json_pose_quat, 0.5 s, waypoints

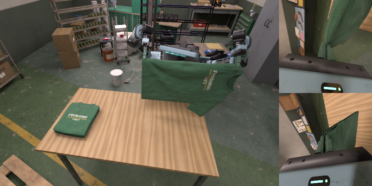R 513 -314 547, 70 1 -71, -71 0 -70, 4. L 516 316 543, 70 1 -72, -72 0 -70, 4. Base. Camera 1476 -223 1045, -75 -10 -65, -14 99 1
{"right": {"position": [0.513, -0.314, 0.547], "rotation": [0.273, -0.654, 0.653, -0.266], "gripper": 0.004}, "left": {"position": [0.516, 0.316, 0.543], "rotation": [0.269, -0.655, 0.654, -0.265], "gripper": 0.004}, "base": [0.000, 0.000, 0.000]}

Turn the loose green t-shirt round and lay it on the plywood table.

{"right": {"rotation": [0.273, -0.654, 0.653, -0.267], "gripper": 0.002}, "left": {"rotation": [0.270, -0.655, 0.654, -0.266], "gripper": 0.002}, "base": [-0.006, 0.046, -0.067]}
